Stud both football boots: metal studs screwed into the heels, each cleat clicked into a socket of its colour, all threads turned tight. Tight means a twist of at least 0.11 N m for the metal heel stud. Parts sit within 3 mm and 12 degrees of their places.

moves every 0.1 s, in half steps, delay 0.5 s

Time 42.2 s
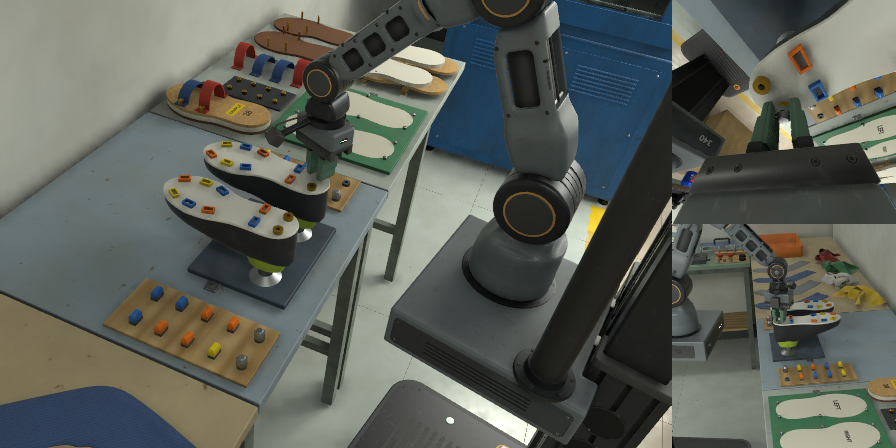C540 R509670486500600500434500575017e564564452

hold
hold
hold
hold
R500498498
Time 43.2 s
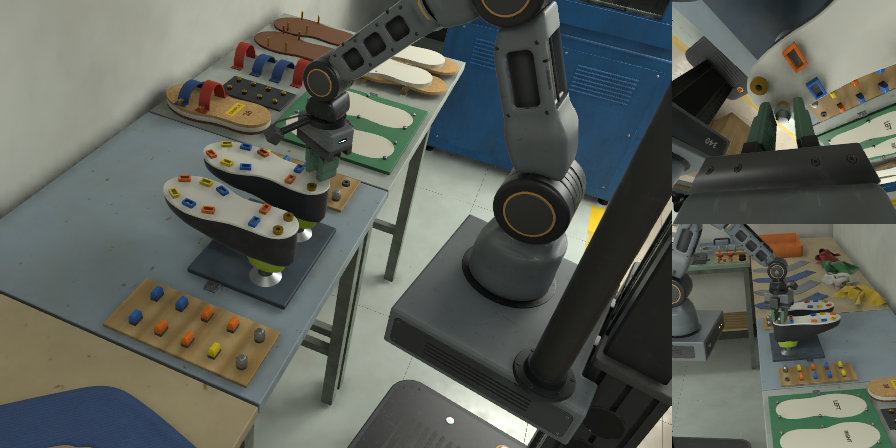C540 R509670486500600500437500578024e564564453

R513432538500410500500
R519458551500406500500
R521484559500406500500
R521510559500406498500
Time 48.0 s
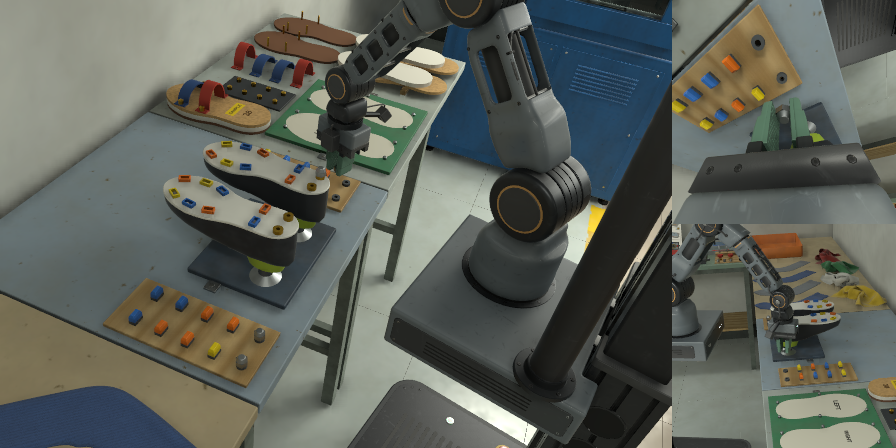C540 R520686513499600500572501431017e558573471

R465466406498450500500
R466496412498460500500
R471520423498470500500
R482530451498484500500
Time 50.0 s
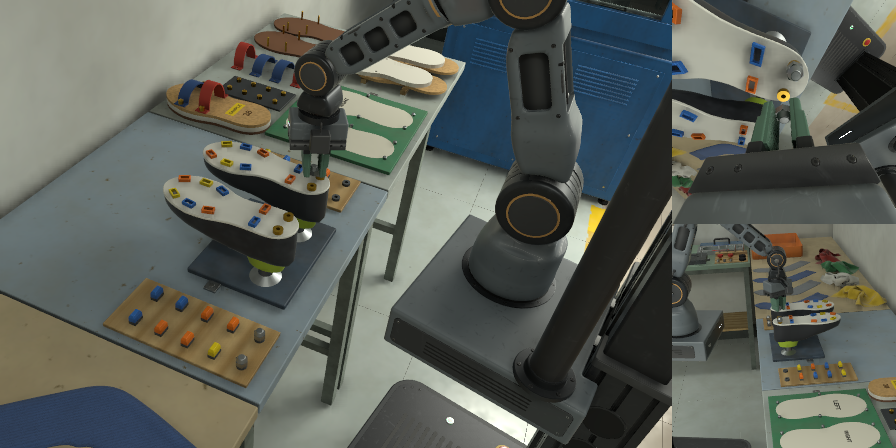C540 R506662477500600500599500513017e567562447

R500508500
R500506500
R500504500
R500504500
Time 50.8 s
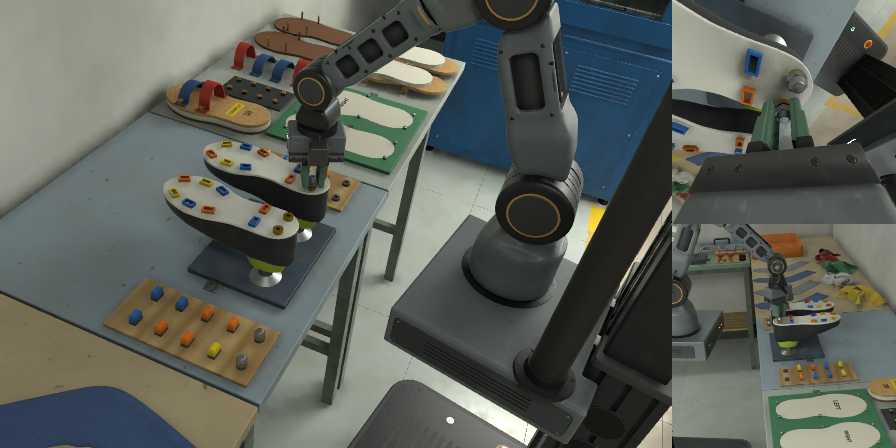C540 R506668477500600501599500513017e563564449

R500502500500560500500
R500502500500578500500
R500502500500592500500
R500502500502602500500
R500502500501608498500
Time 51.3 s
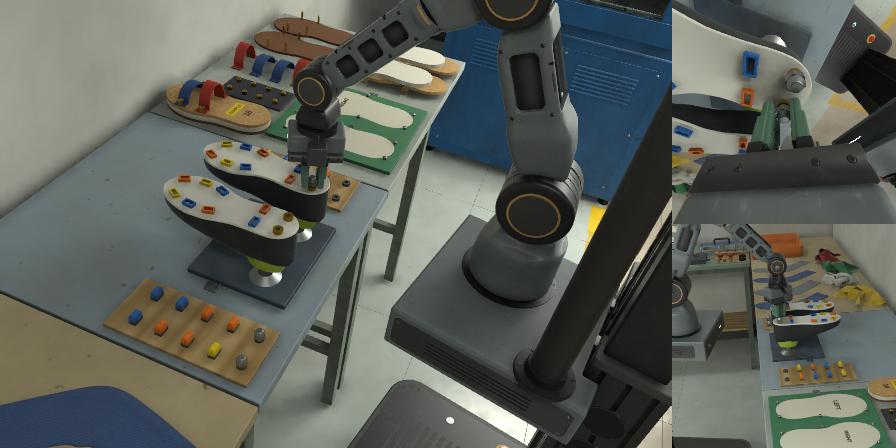C540 R506668477500600500600500504017e563564449

R500502500500608500500
R500502500500610500500
R500502500500610498500
R500502500501608498500
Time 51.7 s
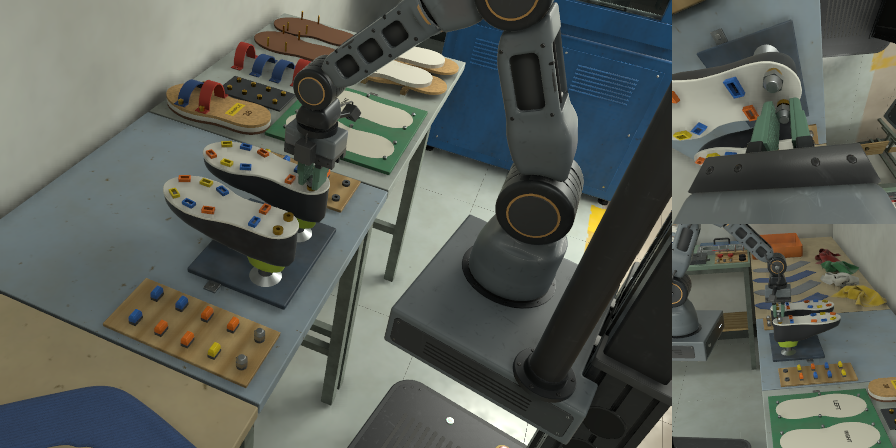C540 R505668477500600500589500454017e563564449

R500502500502608500500
R500500500500606500500
R500500500500610500500
R500500500502608500500
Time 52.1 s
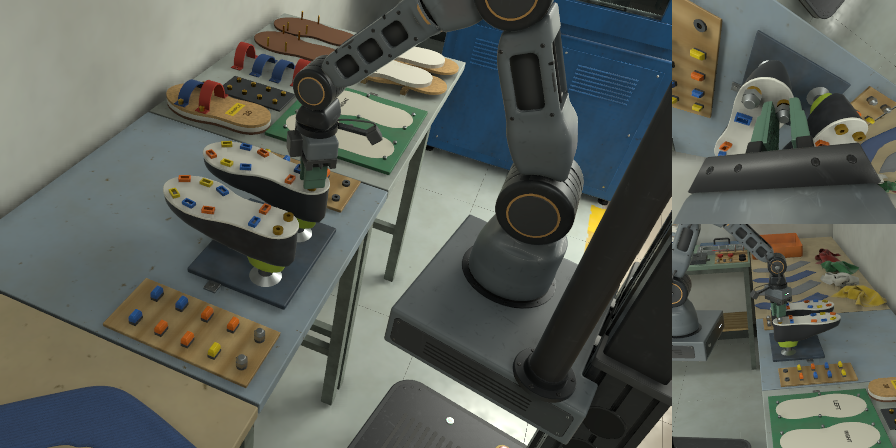C540 R505668477500600500526500403017e563564449

R500500500501606498500
R500500500502608500500
R500500500502608500500
R500500500501606498500
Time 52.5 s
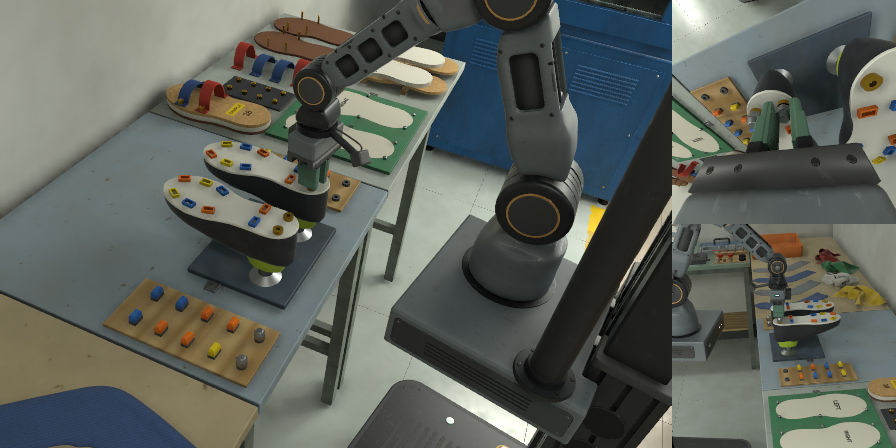C540 R505668477500600500438500421017e563564449

R500500500502608500500
R500500500502608500500
R500500500500608500500
R500500500502608500500
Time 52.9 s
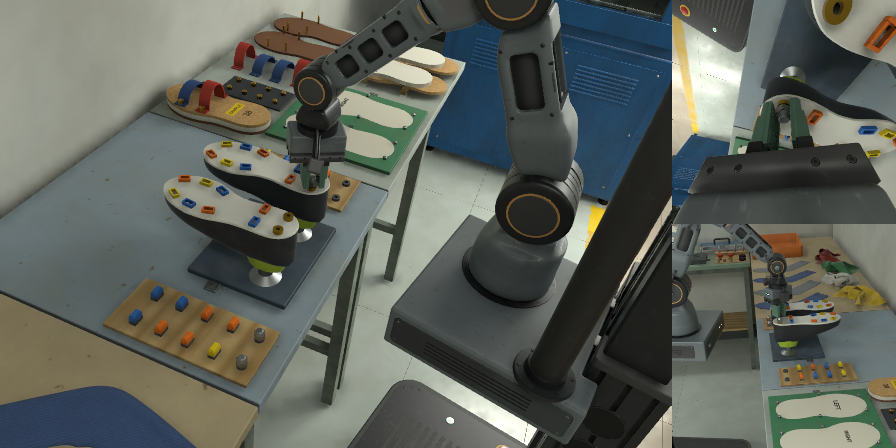C540 R505668477500600500400500492017e563564449

R500500500502606500500
R500500500500596500500
R500500500500584500500
R500500500502564500500
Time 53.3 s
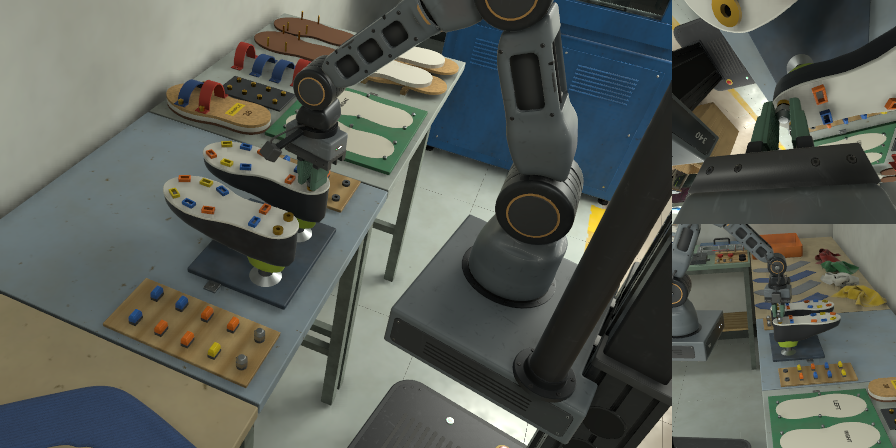C540 R506669477500600500420500560017e563564449

R500500500502546500500
R500500500500524500500
hold
hold
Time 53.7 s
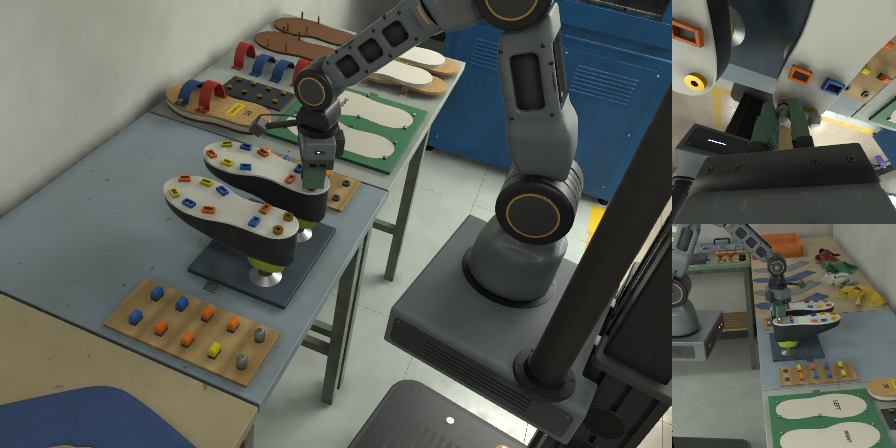C540 R506669477500600500494500600017e563564449

R500500500500500500510
R500500500500500500507
hold
hold
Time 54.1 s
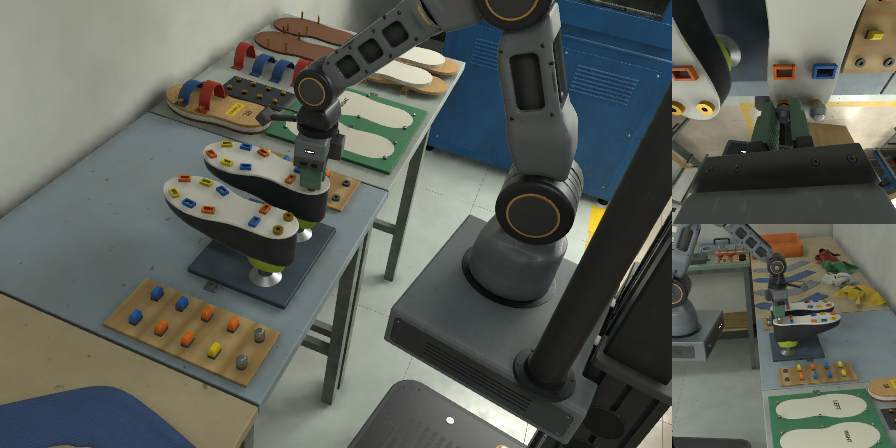C540 R506669477500600500523500597017e563564449

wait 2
R500500500500486500500
R500500500500460500500
R500500500500432500500
R500500500498410500500
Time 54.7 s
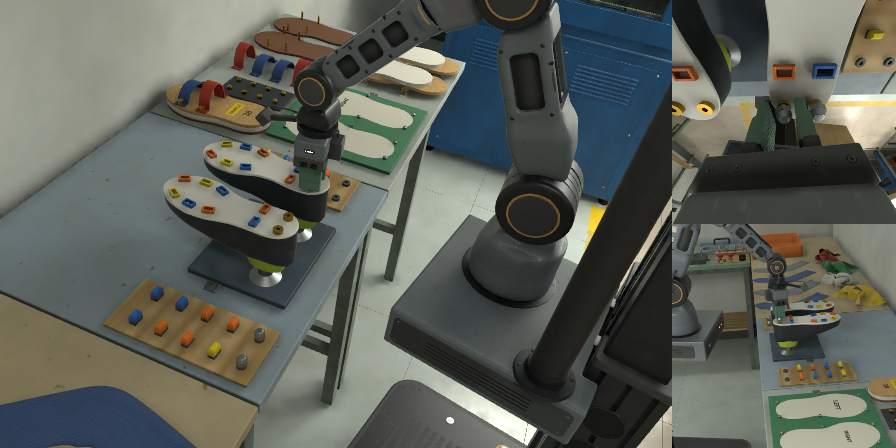C540 R505669477500600500523500597026e563564449

R500500500498398500500
R500500500500392500500
R500500500500390500500
R500498500498392500500
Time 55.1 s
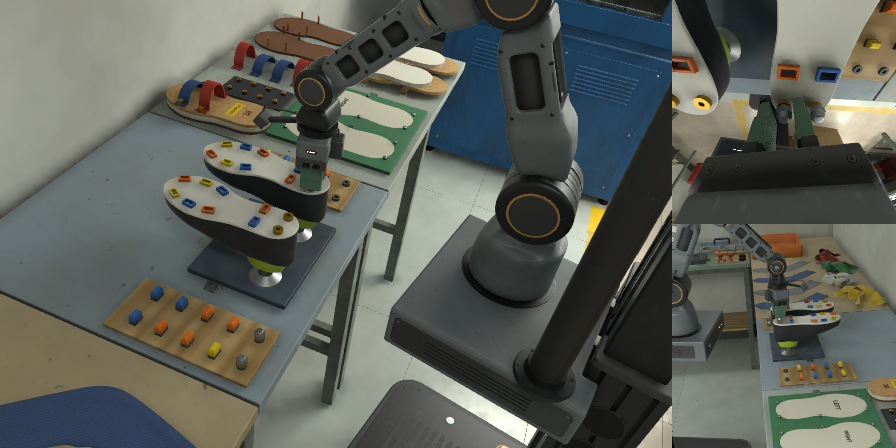C540 R505669477500600500509500600024e563564449

R500498500498392500500
R500500500500392500500
R500500500500392500500
R500500500498392500500
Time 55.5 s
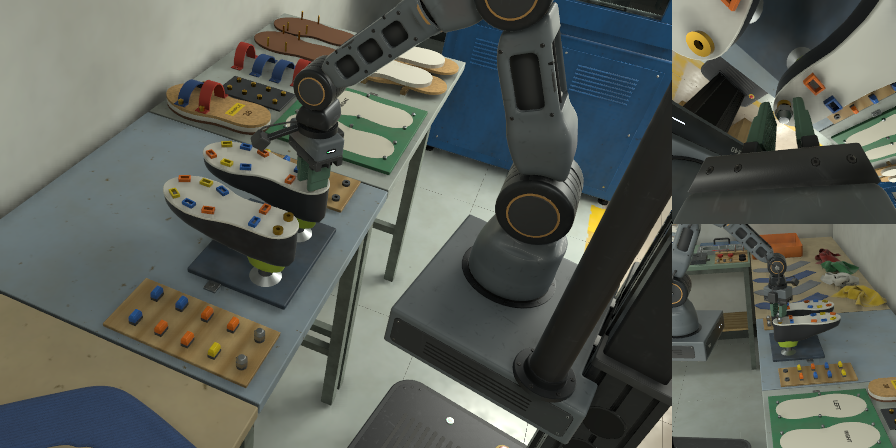C540 R505669477500600500447500585024e563564449

R500500500498392500500
R500500500498392500500
R500500500500392500500
R500500500500392500500
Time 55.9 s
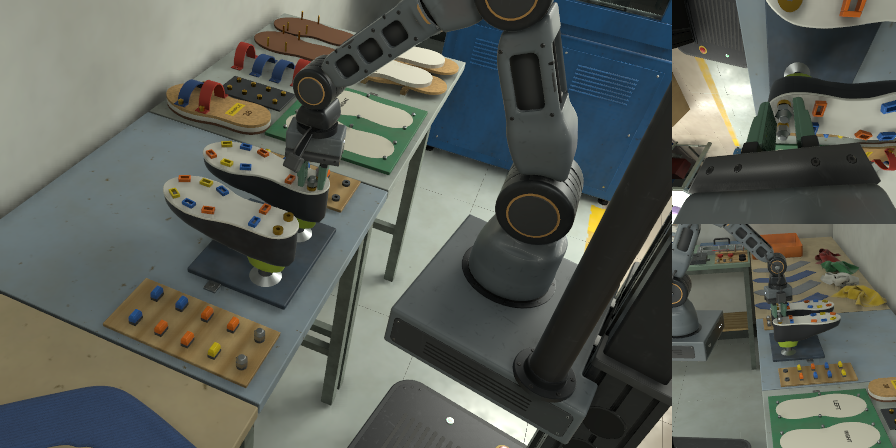C540 R505668477500600500400500507024e563564449

R500500500498392500500
R500500500498394500500
R500500500500392500500
R500500500500392500500
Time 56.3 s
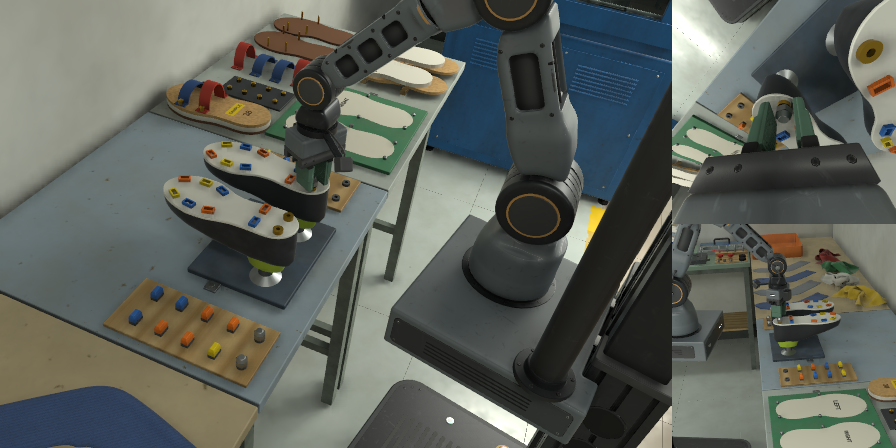C540 R505668477500600500421500439024e563564449

R500500500498392500500
R500500502498392500500
R500500502498392500500
R500500500500392500500
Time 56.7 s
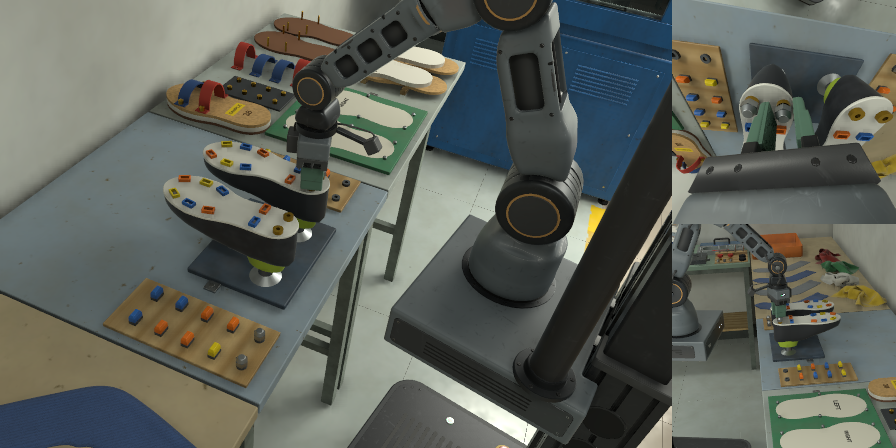C540 R505668477500600500502500400024e563564449

R500500500500400502500
R500500500499410502500
R502500500498430500500
R500500500500452500500
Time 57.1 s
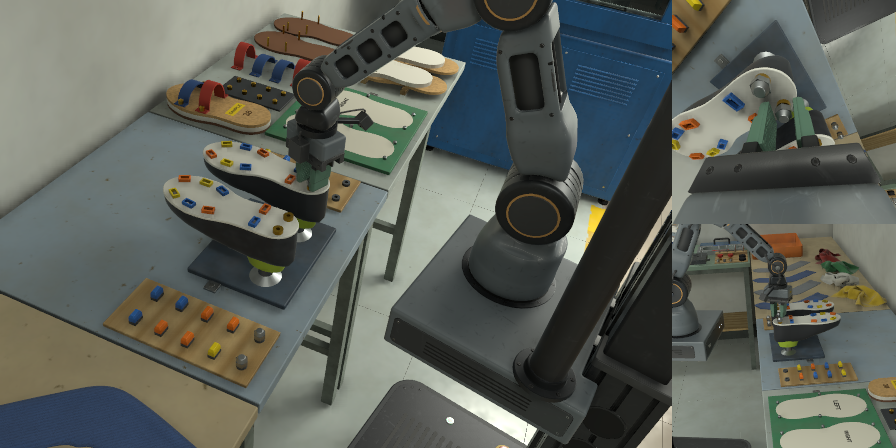C540 R505668477501600500575500434024e563564449

R500500500500474500476
R500500500500490500500
hold
hold
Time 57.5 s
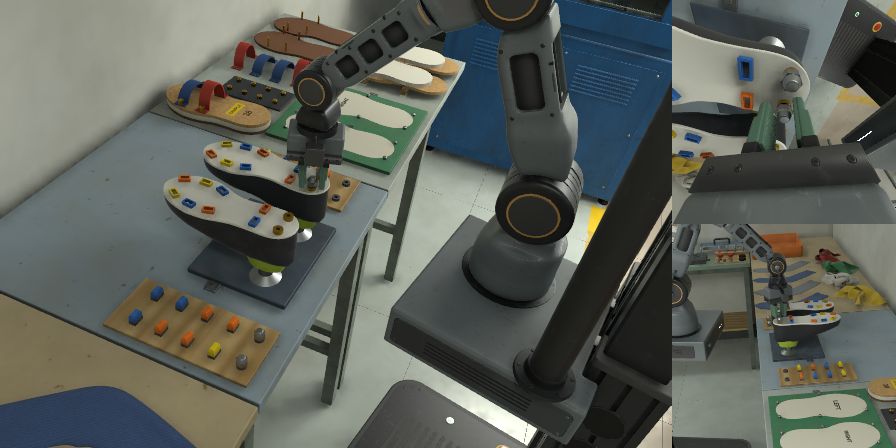C540 R505669477500600500600500505024e563564449

hold
hold
R500500500500508500500
R500500500500526500500
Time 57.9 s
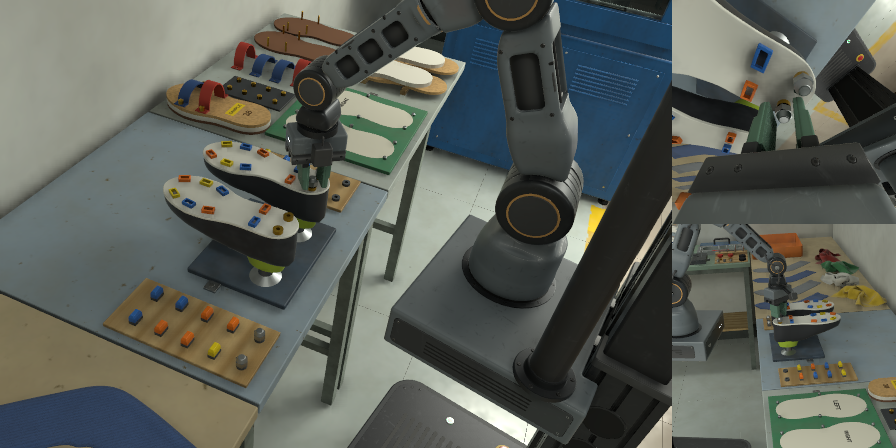C540 R506669477500600500596500528024e563564449

R500500500500548500500
R500500500500566500500
R500500500502584500500
R500500500502600500500
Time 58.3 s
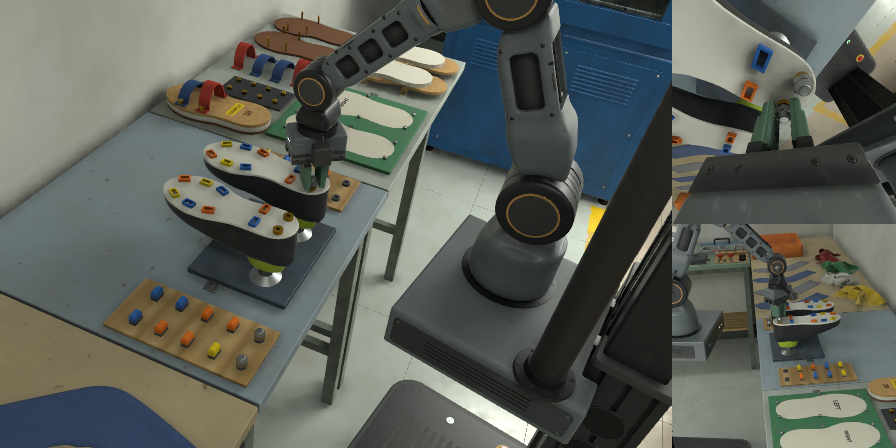C540 R506669477500600500596500529017e563564449

R500500500500608500500
R500500500500612498500
R500500500501612498500
R502500500502612500500
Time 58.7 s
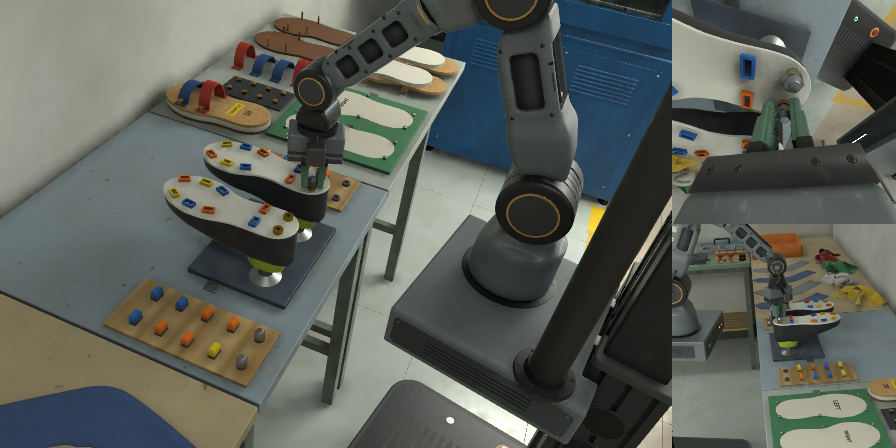C540 R505669477500600500600500495017e563564449

R502500500502612500500
R502500500500612498500
R502500500500612500500
R502500500502612500500
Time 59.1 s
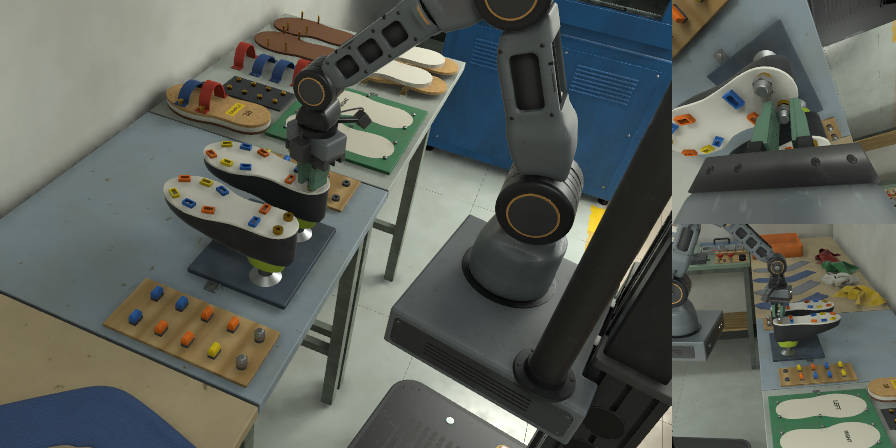C540 R505669477500600500573500432017e563564449

R502500500501612498500
R502500500500612498500
R500500500500610498500
R500500500501612498500
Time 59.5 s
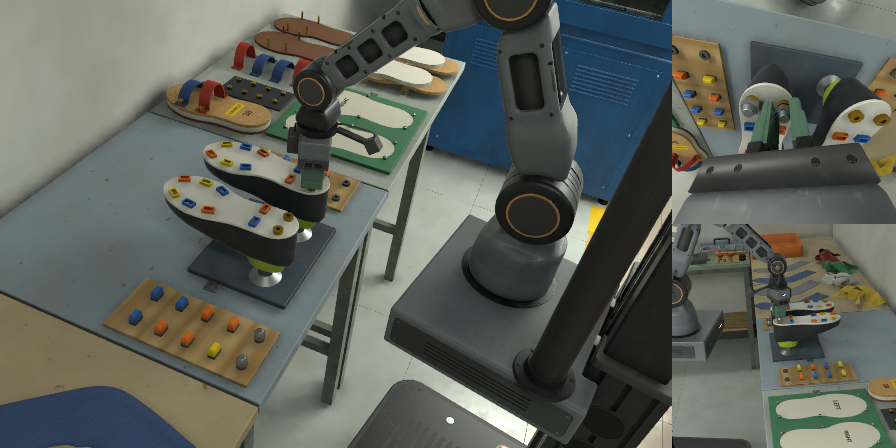C540 R505669477500600500485500401017e563564449

R500500500502612500500
R500500500502614500500
R500500500500612500500
R500500500502612500500
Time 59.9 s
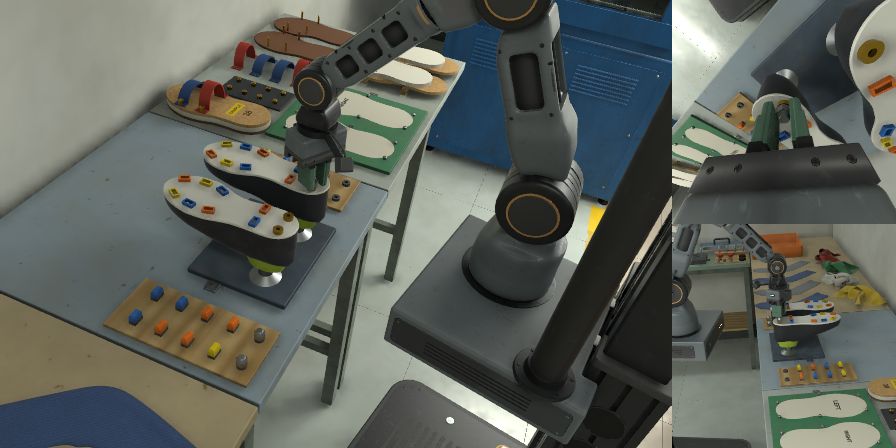C540 R505669477500600500421500438017e563564449

R500500500501612498500
R500500500500612498500
R500500500500606500500
R500500500502592500500
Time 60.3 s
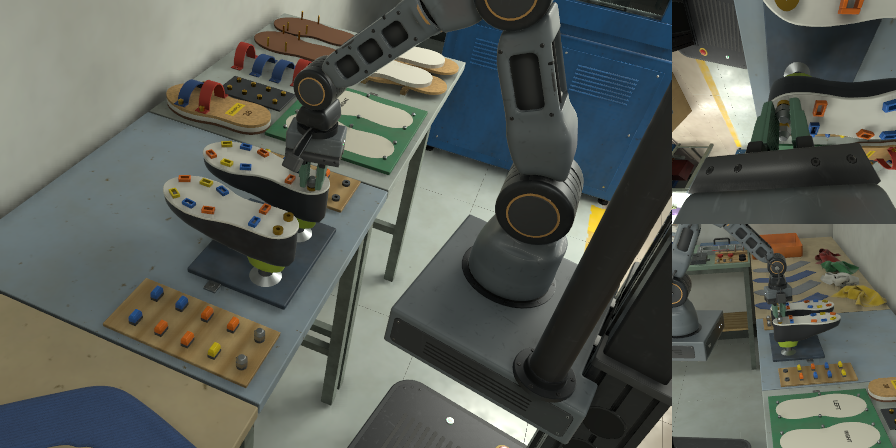C540 R506669477500600500405500530017e563564449

R500500500502574500500
R500500500500556500500
R500500500500536500500
hold
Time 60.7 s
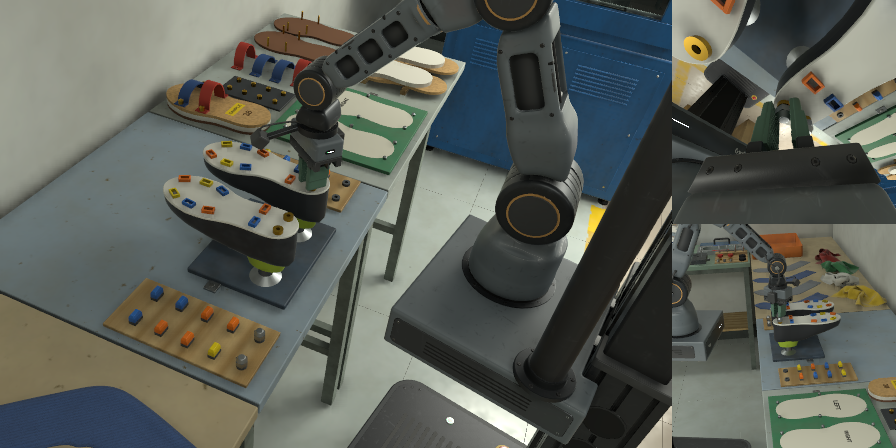C540 R506669477500600500461500592017e563564449

R500500500500502500500
hold
hold
R500500500500500500510
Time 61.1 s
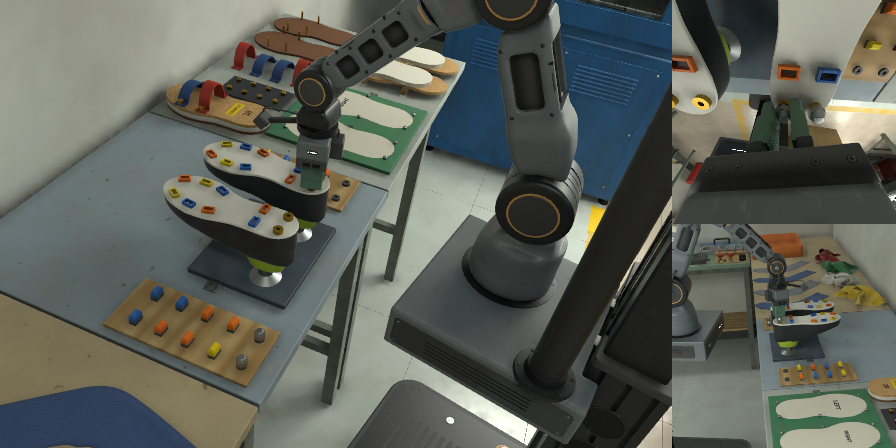C540 R506669477499600500518500598017e563564449

R500500500500500500507
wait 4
R500500500500486500500
R500500500500460500500
R500500500500432500500
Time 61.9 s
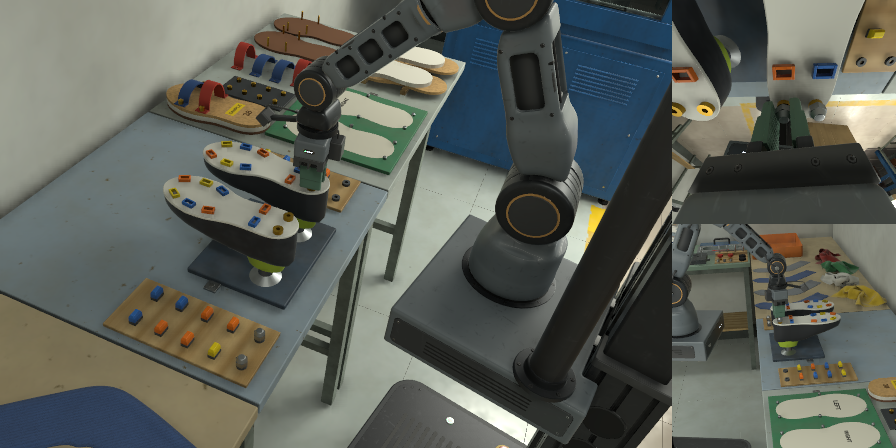C540 R506669477499600500524500597017e563564449

R500500500500408500500
R500500500500396500500
R500500500498394500500
R500500500498392500500
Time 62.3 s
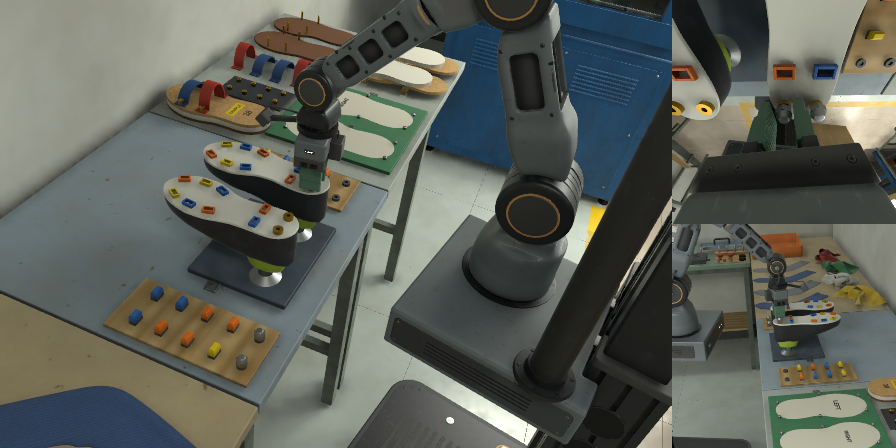C540 R506669477499600500522500597024e563564449

R500500500500392500500
R500500500500392500500
R500500500498392500500
R500500500498392500500
